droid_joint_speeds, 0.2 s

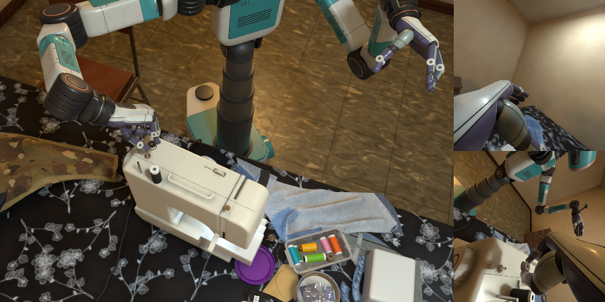R joints 78 91 -58 91 135 -88 -106, 419 -446 357, 46 14 -88, -21 98 5, 0, tips 15 34 121, 16 64 122, 7 32 70, -8 29 64, -17 31 56. L joints 57 13 -10 123 27 -88 73, 575 81 524, 51 -76 -41, -86 -42 -29, 93, tips 15 10 122, 21 -103 119, 4 -105 123, -13 -106 119, -28 -101 98. Torso joints 394. Camera 946 -518 1158, -47 24 -85, 41 91 3

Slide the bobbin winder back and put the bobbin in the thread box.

[0.18, -0.33, 0.25, 0.28, -0.39, 0.26, 0.98, 1.00, 0.001, -0.006, 0.003, 0.000, 0.000, 0.000, 0.000, 0.000, 0.000, 0.000, 0.000, 0.000, 0.000, 0.000, 0.000, 0.00, 0.00, 0.00, 0.00, 0.00, 0.00, 0.00, 0.00, 0.000, 0.000, 0.000, 0.000, 0.000, 0.000, 0.000, 0.000, 0.000, 0.000, 0.000, 0.000, 0.000, 0.000, 0.000, 0.000]
